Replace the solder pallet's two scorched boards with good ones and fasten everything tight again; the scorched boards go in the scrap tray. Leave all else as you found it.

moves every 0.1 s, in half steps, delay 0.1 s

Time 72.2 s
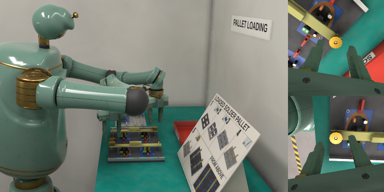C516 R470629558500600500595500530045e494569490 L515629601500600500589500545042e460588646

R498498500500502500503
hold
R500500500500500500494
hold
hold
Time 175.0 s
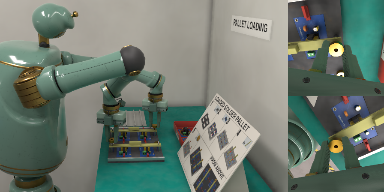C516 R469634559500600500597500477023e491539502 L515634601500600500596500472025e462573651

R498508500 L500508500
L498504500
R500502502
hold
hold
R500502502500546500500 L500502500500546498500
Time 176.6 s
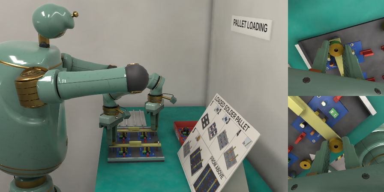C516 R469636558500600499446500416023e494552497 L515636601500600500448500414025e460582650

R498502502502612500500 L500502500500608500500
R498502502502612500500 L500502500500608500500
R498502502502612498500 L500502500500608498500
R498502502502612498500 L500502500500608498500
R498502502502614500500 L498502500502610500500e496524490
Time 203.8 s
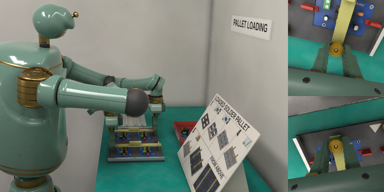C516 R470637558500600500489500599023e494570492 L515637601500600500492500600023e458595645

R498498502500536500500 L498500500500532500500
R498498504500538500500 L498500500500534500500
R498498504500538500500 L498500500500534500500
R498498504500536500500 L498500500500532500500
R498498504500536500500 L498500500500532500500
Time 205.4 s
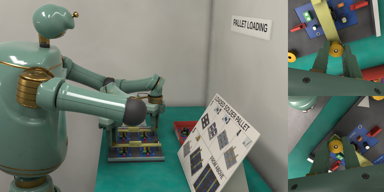C516 R470637558500600500553500584023e493577490 L515637601500600500547500588023e457597644

R498498500500538500500
R498498500500538500500
R498498500500496500500 L498498500500500500500
hold
hold
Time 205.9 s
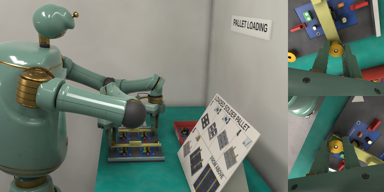C516 R469637558500600499566501576023e493579490 L515637601500600500547500588023e457597644

hold
hold
R498498500500496500514 L498498500500500500515
R498498500500496500513 L498498500500500500513
hold
hold
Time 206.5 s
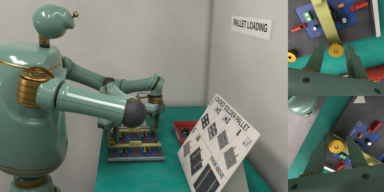C516 R469637558500600499564501577037e493579490 L515637601500600500547500589036e457597644

R500498500 L500498500
R500484500 L500484500
R500468498500498500500 L498468500500498500500
R504464496500478500500 L494462500500478500500
R510468494500454500500 L488466500500454500500
R520480492500424500500 L476478502500424500500
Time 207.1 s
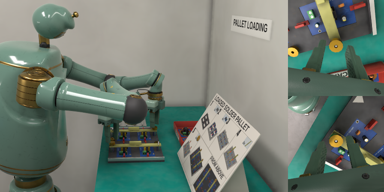C516 R470632558500600500558500581036e494574490 L514631601500600500541500591036e459593645

R530492488500398500500 L464492499500398500500
R544498483500386500500 L450498499500386500500
R554498481500384500500 L440500499500384502500e481476542
R560498487500384500500 L432498493498384502500e481476540
R562498493500384500504 L428498489498384500504e485472534
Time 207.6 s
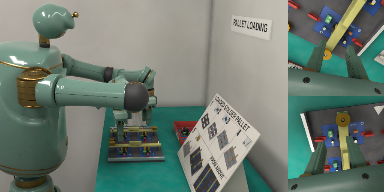C516 R480629554500600500471500596036e494563485 L503629601500600501452500588036e456585655

R564498503500384498500 L428500483500386502500
R564498513500382498500 L428500475500384502497
R562500525500384500497 L429498467500384502500
R561500537500384500500 L429498461498382502500
R559498547500384498500 L433498459498384502500e514472490
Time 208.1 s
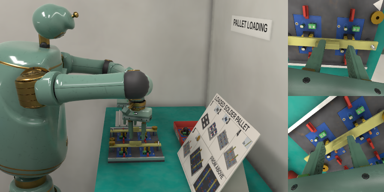C516 R497629557500600500402500518037e494554487 L484629596501600501400501498037e454576662

R557498555500384498500 L437498457500386502500e520474482
R551498559500384500500 L449500459500386502500e522470476
R547498557500382500500 L459500465500384502500e520468478
R535498547500384498500 L470498478498384500500e514470484
R523500534500384498500 L482498486498384500500e510470490
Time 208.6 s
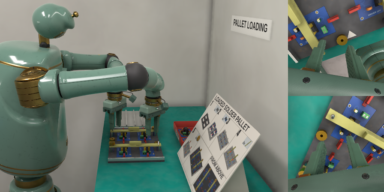C516 R513629571499600500439500421037e493552505 L469629585500600501455501411037e459568657

R514500520500384500500 L492498492500386502500e508470492
R508500510500386500500 L498498496500388502500e506472492
R502504504502406500500 L498504498500408500500
R500508500500432500500 L498508500500432500500
R498508498500462500500 L500506500500462500500
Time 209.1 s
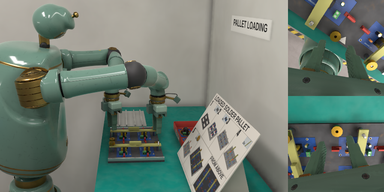C516 R517630576500600500536500407037e492553511 L467629584500600500553500415037e461561655

R498502500 L500502500
hold
L498500500500500500500
hold
hold
R502520498500500498503 L498518500498500500503
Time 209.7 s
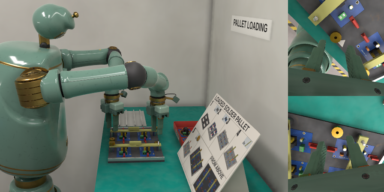C516 R516631576500600500551500414037e492553512 L467630584500600500567500425037e461560654

R504540498 L496538500
R502552498 L498550500
R500550500500500500496 L498550500500500498496
R498538498 L498540500
R498526500 L498526500
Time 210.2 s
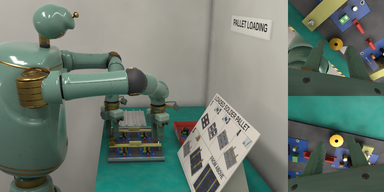C516 R517641576500600500551500414036e492559513 L467640584500600500567500426036e461567654

R500512500 L500512500
L498506500
hold
R498500500
R498500500500500500464 L500498500500500500464
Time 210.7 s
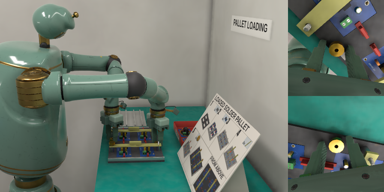C516 R517644576500600500551500414036e492562513 L467644584500600500567499426036e461570654

hold
hold
hold
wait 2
R500490500 L500490500e498500500
R500478500 L498478500
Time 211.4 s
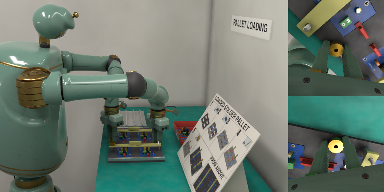C516 R517645576500600500551500414025e492562513 L467644584500600500567499426024e461570654

R498462500 L498462500
R498450496 L498448500
R500450488 L498450510
R500462474 L498462526
R501478456 L497480546
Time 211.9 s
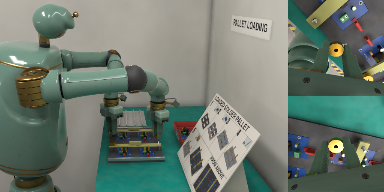C516 R517635575501600500551500414025e493555511 L467634585501600499567499426024e460563656

R503492442 L497492560
R501500448 L497500552
R501502464 L497502536
R500502482 L498502518
hold
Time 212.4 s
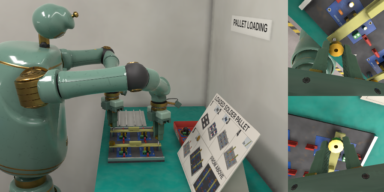C516 R518632564500600500551500414025e494552499 L466632596500600499567499426024e451561667

hold
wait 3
L500500498
hold
hold
hold
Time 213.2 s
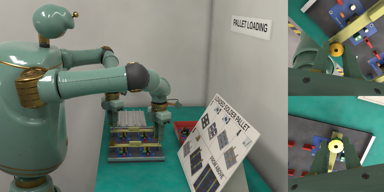C516 R518633562500600500551500414025e494552499 L466632598500600500567500426024e451562667

R498500498 L500500500
R500504498 L498504500
R500506498 L498506500
R500508500 L498508500
R500508500 L500508500
R500506500 L500508500
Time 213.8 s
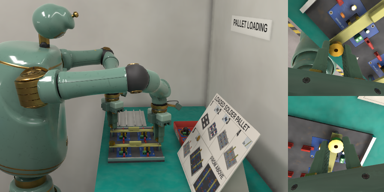C516 R518634562500600500551500414025e494553499 L466634598500600500567500426024e451563667

R498506500 L498508500
R498508500 L498508500
hold
L500502500
hold
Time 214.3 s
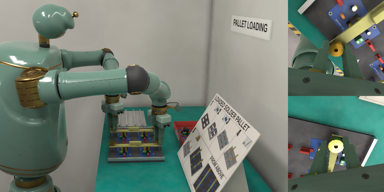C516 R518636562500600500551500414025e494554499 L466636598500600500567500425023e451564667

hold
R500502500500544500500 L498500500500544500500e498514500
R500502500500588500500 L498500500500588500500
R500502500500606500500 L498500500500604500500
R500502500500608500500 L498500500500606500500
R500502500500606500500 L498500500500604500500
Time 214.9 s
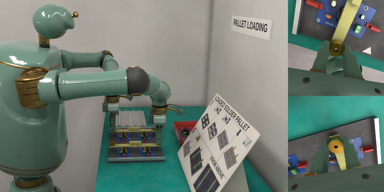C516 R518636562500600500491500400025e494555499 L466636598500600500511500401023e450567668

R500502500500608500500 L500500500500606500500
R498502500500608498500 L500500500500606500500
R498502500500608498500 L500500500500604498500e494522502
R498502500502608500500e502522492 L500500500500606498500
R498500500502608500500 L500500500500606500500
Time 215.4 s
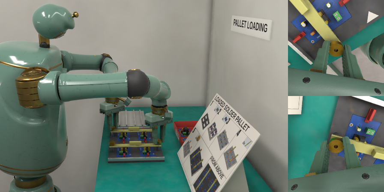C516 R518636562500600499416500445025e495557498 L466636598500600500429500429023e449571668

R498500500502608500500 L500500500500606500500
R498500500500606498500 L500500500500604500500
R498500500500608498500 L500500500500604500500
R498500500500606498500 L500500500498604500500
R498500500500606500500 L500500500498606500500
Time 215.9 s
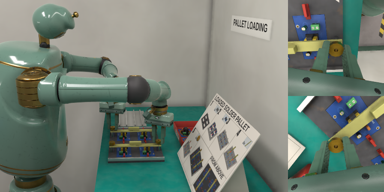C516 R518636562500600500414500550025e495561496 L466636598500600500404500530023e448575668

R498500500500608500500 L498500500500606498500e492524500
R498500500500608498500 L498500500500606498500
R498500500500606498500 L498500500500604500500
R498500500500606500500 L498500500500606500500
R498500500500606500500 L498500500500606500500
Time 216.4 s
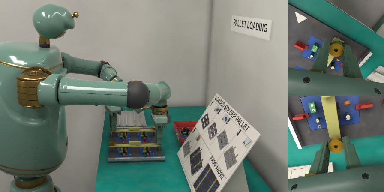C516 R518636562500600500486500599025e495565495 L467636598500600500463500593023e447580668

R498500500500608500500 L498500500500606500500
R498500502500608500500 L498500500498606500500e490526498
R498500502500606500500 L498500500498604500500
R498500502502606500500 L498500500500604500500
R498500502502606500500 L498500500500606500500
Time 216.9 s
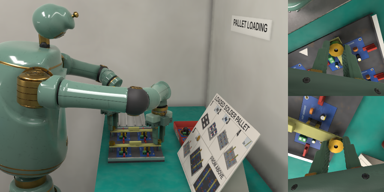C516 R518636562500600500582500557025e494570495 L467636598500600500566500575023e445586667

R500500502500606500500 L498500500498604500500
R500500502500606500500 L498500500498604500500e488528496
R500500502502598498500 L498500502500598500500
R500500502502562498500 L498500502500562500500
R500500502500522500500 L498500502500522500500
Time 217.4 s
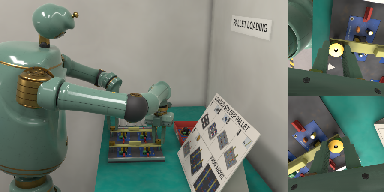C516 R518636562500600500595500467025e494575494 L466636598500600500600500493023e443592666

R500500502500504500500
hold
R500498500500500500500 L500500500500500500500
hold
hold
hold
L500500500500500500500
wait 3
R500498500500496500515 L500500500500496500515
R500500500500476498509 L500500500500476500511
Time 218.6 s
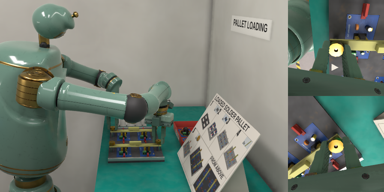C516 R518636562500600500593500463025e493576494 L466636598500600500599500488023e443592666

R500500502500450498500 L498500500500450500500
R498500500500422500500 L498500502500422500500
R498500500500400502500 L498500500500400500500
R498500500500392500500 L498500500500390500500
R498498500500390500500 L500498500500390500500
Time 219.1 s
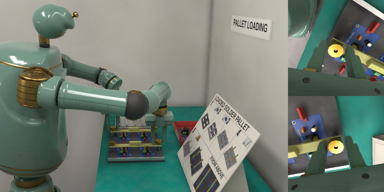C516 R518637562500600500600500508034e494573494 L466636598500600500594500533034e444588667

R500498498500388500500 L500498500500390500500e504484504
R500498500500390500500 L500498500500390500500
R498498500500390500500 L498500500500390500500
R498500500500388500500 L498498500500388500500
R500500500500390500500 L498498500500390500500
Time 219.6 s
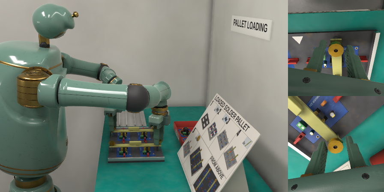C516 R518636562500600500534500594034e495567495 L466636598500600500509500600034e446583668

R500498498500390500500 L500498500500390500500
R500498498500390500500 L500500500500390500500
R498500500500388500500 L500500498500388502500e506488500
R498498500500388500500 L498498498500388502500
R498498500500390500500 L498498500500388500500
